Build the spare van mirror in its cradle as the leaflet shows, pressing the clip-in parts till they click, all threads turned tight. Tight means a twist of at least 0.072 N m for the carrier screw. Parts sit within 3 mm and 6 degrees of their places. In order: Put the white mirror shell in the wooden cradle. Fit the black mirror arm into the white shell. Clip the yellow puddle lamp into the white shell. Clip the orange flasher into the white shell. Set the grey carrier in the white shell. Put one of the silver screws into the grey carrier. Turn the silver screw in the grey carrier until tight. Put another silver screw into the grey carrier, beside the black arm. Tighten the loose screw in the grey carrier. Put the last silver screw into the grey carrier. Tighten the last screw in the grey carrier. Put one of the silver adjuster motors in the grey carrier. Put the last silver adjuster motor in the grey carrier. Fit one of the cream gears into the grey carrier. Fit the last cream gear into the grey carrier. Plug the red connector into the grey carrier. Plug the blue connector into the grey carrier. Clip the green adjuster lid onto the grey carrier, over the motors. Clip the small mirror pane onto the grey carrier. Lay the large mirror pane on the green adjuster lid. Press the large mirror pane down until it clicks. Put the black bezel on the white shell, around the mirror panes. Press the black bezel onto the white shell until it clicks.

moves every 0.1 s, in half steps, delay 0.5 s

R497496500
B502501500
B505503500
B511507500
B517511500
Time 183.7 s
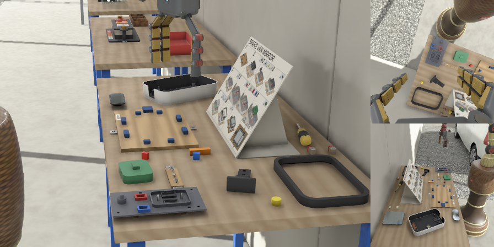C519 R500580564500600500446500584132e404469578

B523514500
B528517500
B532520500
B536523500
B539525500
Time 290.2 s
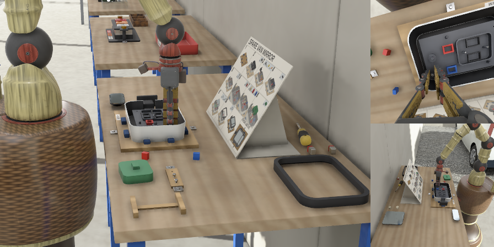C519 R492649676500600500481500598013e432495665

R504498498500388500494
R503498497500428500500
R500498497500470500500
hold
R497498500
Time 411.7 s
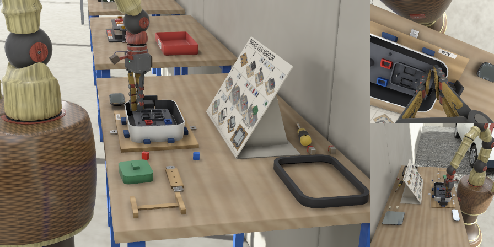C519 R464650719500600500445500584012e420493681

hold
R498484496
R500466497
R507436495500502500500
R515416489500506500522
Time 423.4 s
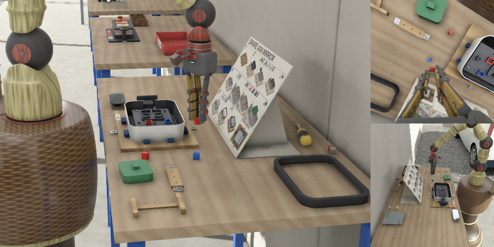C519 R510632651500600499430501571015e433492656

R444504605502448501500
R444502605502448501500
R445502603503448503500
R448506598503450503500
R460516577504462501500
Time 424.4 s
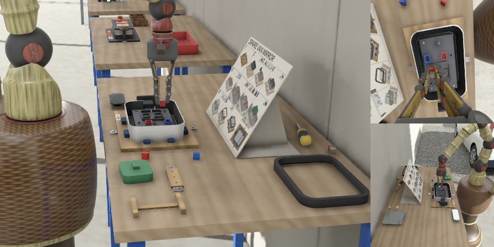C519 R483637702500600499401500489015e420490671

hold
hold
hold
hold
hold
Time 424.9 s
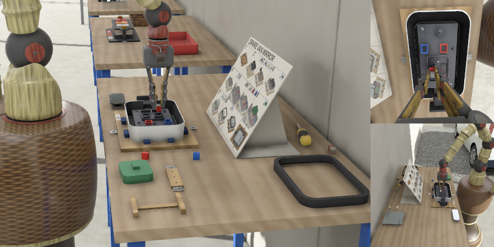C519 R481643706499600500402499482015e424492674

R503498497
hold
hold
hold
hold
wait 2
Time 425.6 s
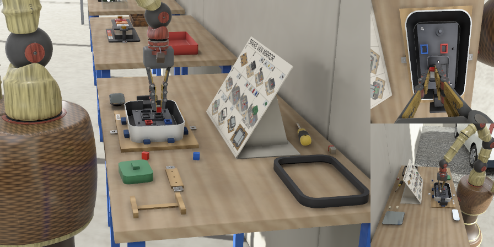C519 R482643706499600500402499482015e424492674

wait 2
R500504497
R498510496501502498500
R498516496
R498516496
R500512497
R500506500
R500502500
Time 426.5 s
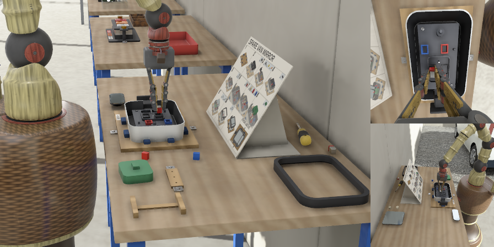C519 R482644706499600500402500483015e425493674

hold
hold
hold
R500500497500500500510
R500498497500500500508
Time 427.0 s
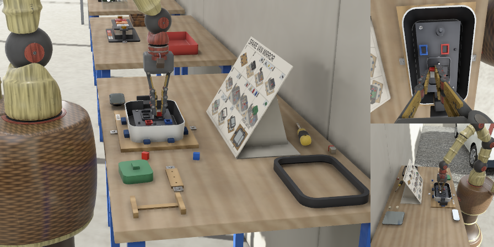C519 R482647705500600501401500483015e426494675

hold
hold
hold
R498496499
hold
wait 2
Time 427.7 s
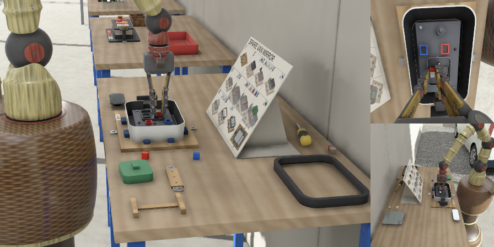C519 R482647706500600500401500483025e427494675

R500484497
R501466493500500500511
R510442479
R518432458500502500500
R536448431501502498500
R548476407500502497500
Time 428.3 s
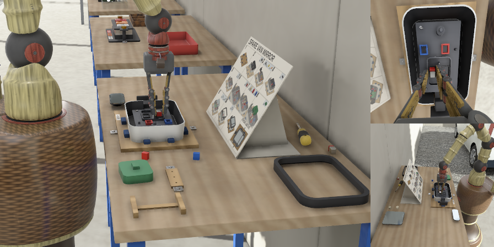C519 R482647706500600500401500483023e426494675

R557498396500502497500
R560504393500504497500
R558508392
R556506392498504496500
R554506394
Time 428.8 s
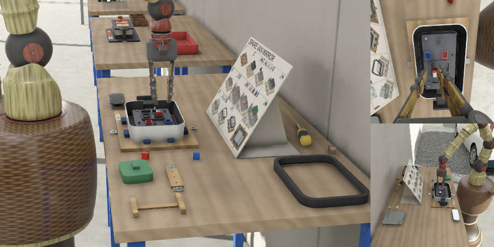C519 R488635693501600501401501484034e420490667

R554506394498502496500
R556508392498502496500
R557508394498504496500
R556506395498504496500
R556506395498502496500
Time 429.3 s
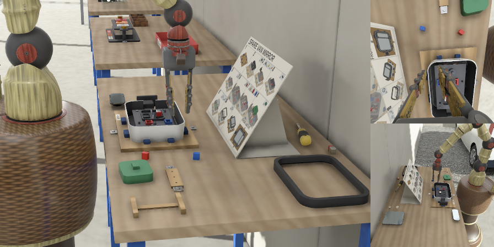C519 R501636669502600502401503487034e429492660

R554506394498502496500
R557508396498504496500
R567508407498504496500
R581508422498504496500
R598508450498504496500
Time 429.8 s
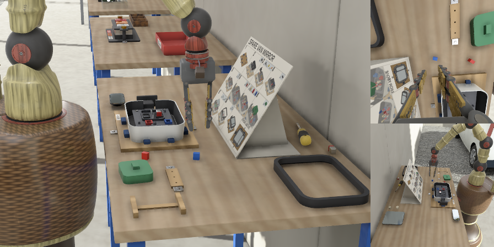C519 R516638642504600503401505489034e440496650

R610508479498502496500
R615506504500502494500
R615506517500504494500
R615504522500504494500
R614506524
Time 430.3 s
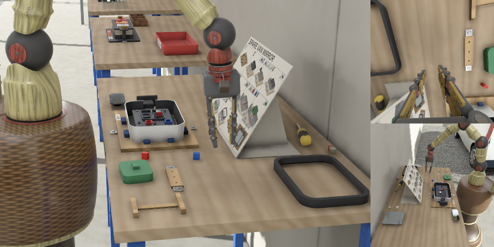C519 R533641619507600503401507492034e454505640

R615506525500502494500
R615506525500502494500
R614504530501504493500
R611506537
R598506558500504494500
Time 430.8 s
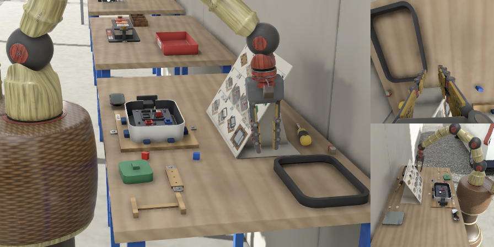C519 R563643620509600503401509494034e472519640

R584508577500504494500
R564506597
R546504603502502494500
R531502593
R521504571501502496500
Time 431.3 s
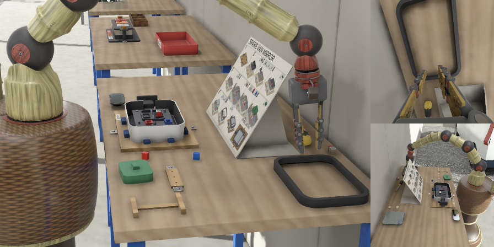C519 R592645628511599503401511496034e489538643

R513508546
R509512526
R505512512
R503508505
hold
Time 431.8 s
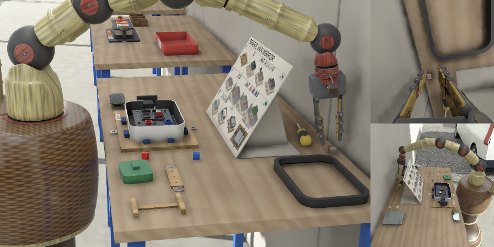C519 R606647650514599503401514499034e496547654

R497496500
hold
hold
hold
hold
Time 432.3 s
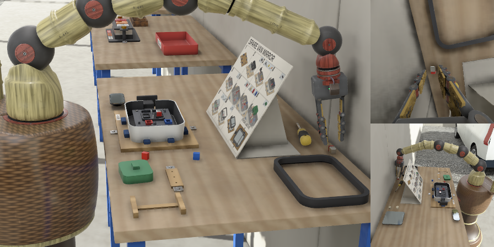C519 R609651655515599503401515499034e498551656

R493494502
hold
hold
hold
hold
R497508500
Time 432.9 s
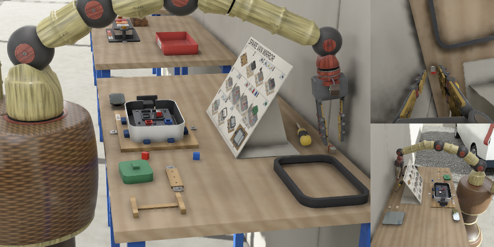C519 R609650655515599503401515499034e497551656

R497520500498498499500
R494528500
R496524502
R494514500
R497502500
hold
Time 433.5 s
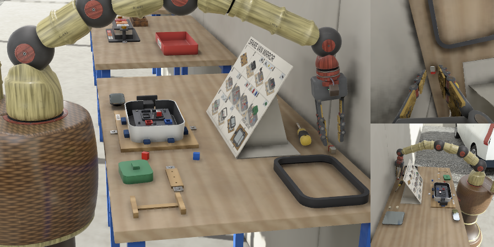C519 R609653655515599503401515499034e498552656

R497494500500498500473
hold
hold
hold
hold
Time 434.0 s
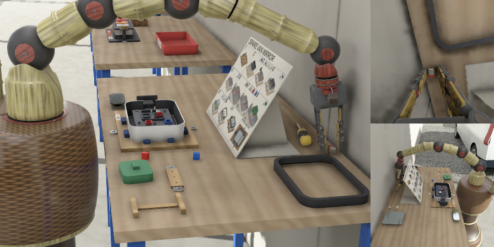C519 R609656655515599503401515498034e498553656

hold
hold
hold
hold
hold
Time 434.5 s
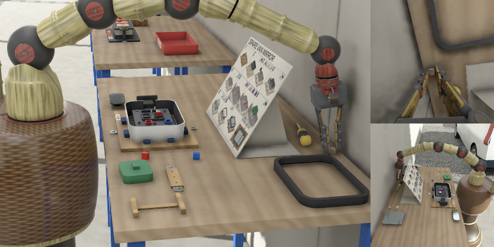C519 R609656655515599503401515498016e498554656

hold
hold
R496482502
R494464500
R493434502501504498500
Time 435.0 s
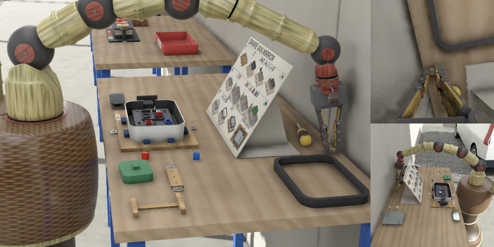C519 R609656655515599503401515498015e498554656

R487410502500506500500
R482390506500510500500
R474384509499514502500
R467386511500518503500
R460386513500522503500
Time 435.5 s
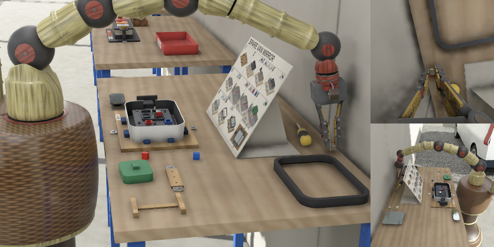C519 R609651656515599503401515499015e497550656

R457388513502524501500
R459388514500524500500
R457388516500526503500
R457388516500526503500
R459388514500526503500
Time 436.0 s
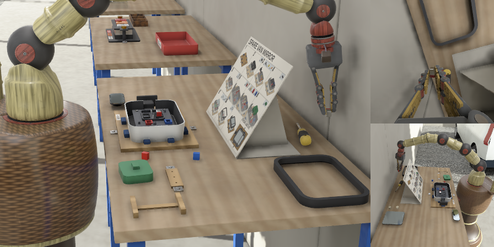C519 R601620658515599501402515514015e488532658

R457388513500526503500
R450392515500528503500
R442402521500534503500
R423432529500546503500
R405470534500558503500
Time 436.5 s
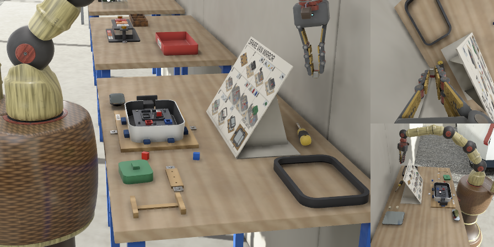C519 R592596661515599498407515533015e477516660

R396512535502562501500
R398538533502562501500
R400554533503560503500
R403554536502560504500
R403552536503560503500
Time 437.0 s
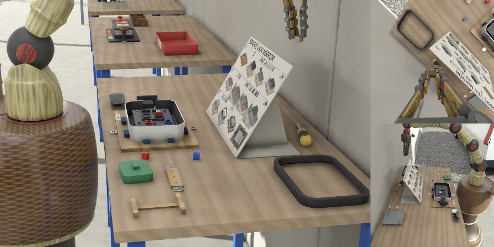C519 R576577667512599493424513564015e462502663

R402552534503560503500
R399552535503560503500
R400552533503560503500
R402552534504560501500
R403552533503562500500
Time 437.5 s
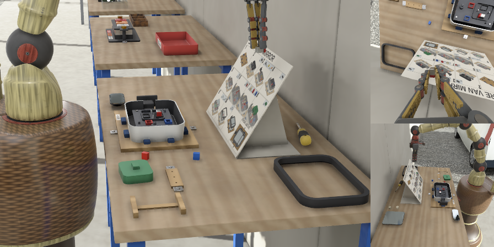C519 R549591677506599489473512595015e446494666

R403552533503562500500
R402552534503560500500
R402552534504560501500
R403552533504560501500
R405554531503560500500
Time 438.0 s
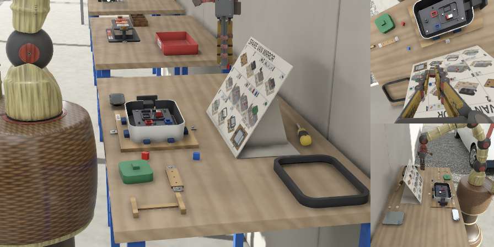C519 R527604685501599490520510597015e434490668

R405554531503560500500
R403552533503560500500
R403552533503560500500
R405552531503560500500
R411552529503556500500
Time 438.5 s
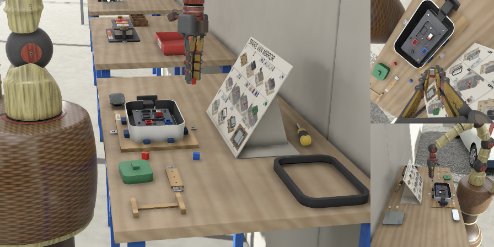C519 R502618693497600492567508574015e424489669

R434550522503544500500
R458546512502528501500
R480536504502514501500
R492528501
R498516499
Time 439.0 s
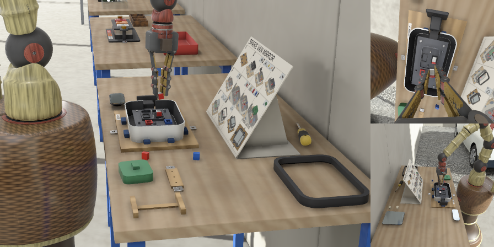C519 R478633702495600495595506531015e417489670

R498508499
R500502497
hold
hold
hold
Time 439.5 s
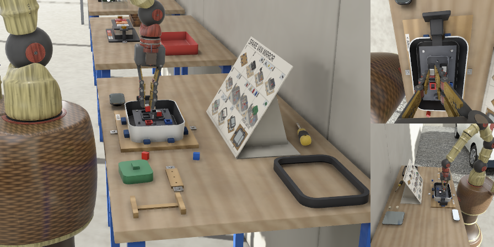C519 R473642704494600497598506518015e420492673

hold
hold
R501498496
hold
hold
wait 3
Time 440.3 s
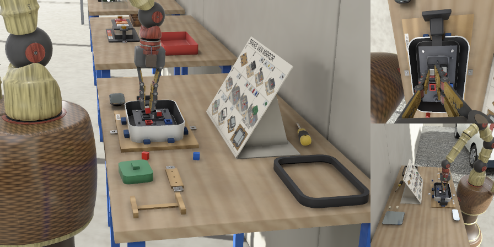C519 R473643704494600497598506518015e420492673

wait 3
R494500498500502497500
R490502497501502493500
R490506497
R494510498
R497512497
R500512497
R501510496
R501506496
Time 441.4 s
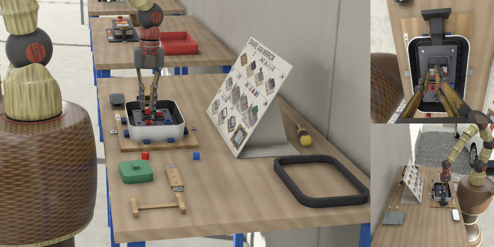C519 R472644704498600497598503517015e418492673

R500504494
hold
Re511494509
hold
hold
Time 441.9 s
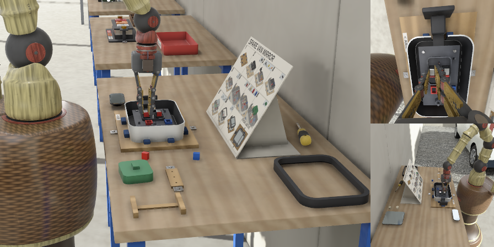C519 R472646704497600497598503517015e420493674

R498500496
R498500496501500498510
R498498496501500498508
hold
hold
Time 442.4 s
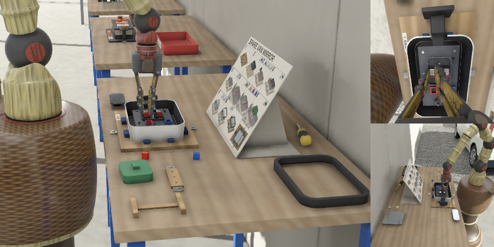C519 R472647704497600497598503517015e421493674

R498498496
hold
hold
hold
R500484497
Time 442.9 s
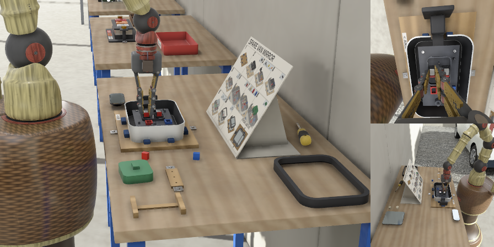C519 R472647704498600498598502517023e421493674

R502468501500500500514
R508442515500502500500
R517426533
R532434561500504500500
R540458585500504500500
R549478600500506500500
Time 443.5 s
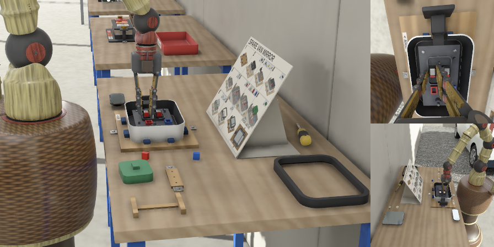C519 R472645704498600498598502517023e419491673

R552484605502506501500
R549486603503506500500
R549486600503506500500
R547486599501506498500
R550486601503506497500
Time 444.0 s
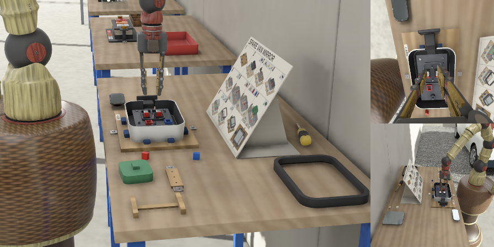C519 R478632718498600497599502515037e420490677

R554486599504506498500
R560486593504506498500
R574484579503506500500
R588484563501506498500
R602484538503508497500
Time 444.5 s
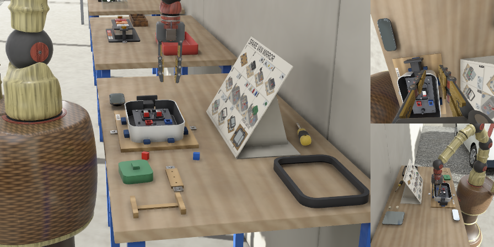C519 R492629745498600497600502509037e431497692

R609486517504508498500
R612484501504506498500
R615482496501506498500
R612472496503506497500
R606460499503506497500
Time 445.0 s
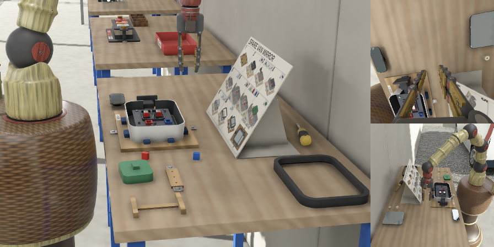C519 R510626766498600498600502504037e445507705

R599448498
R593450496500504497500
R588488496500506497500
R582536497
R568580498501504498500
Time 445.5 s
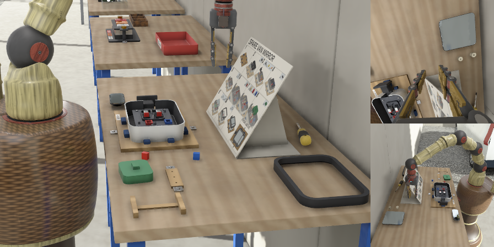C519 R539621767499600500600501498037e461519708

R554598499
R530606496501502498500
R511602496
R498586496
R495566496
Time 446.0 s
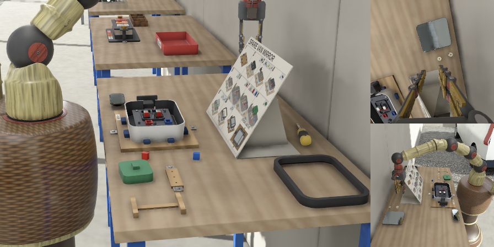C519 R562620767499600499600501494037e476537711

R497542497
R497528497
R497516497
R498508499
hold
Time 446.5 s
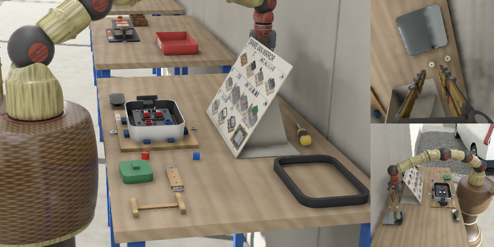C519 R569645767499600500600501493037e481550713

hold
hold
hold
hold
R497496495
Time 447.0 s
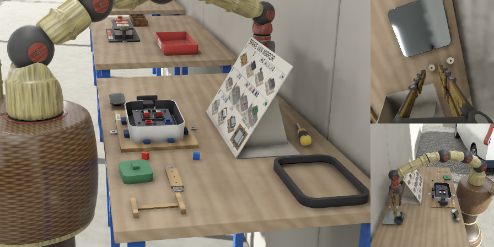C519 R569651767500600500600500493037e482552713

hold
hold
R497496497
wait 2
R497508497
R496520499
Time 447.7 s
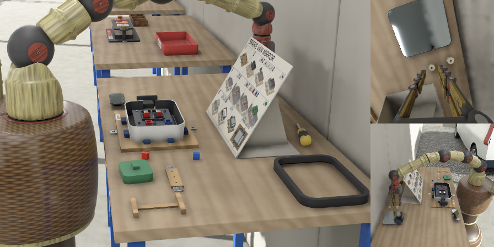C519 R568651767500600500600500493037e482551713

R496528499
R497524500
R498512499
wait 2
R497496497500500500472
hold
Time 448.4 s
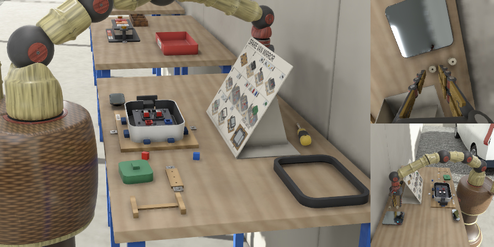C519 R568655767500600500600500493037e482554714

hold
hold
R498496496
hold
hold
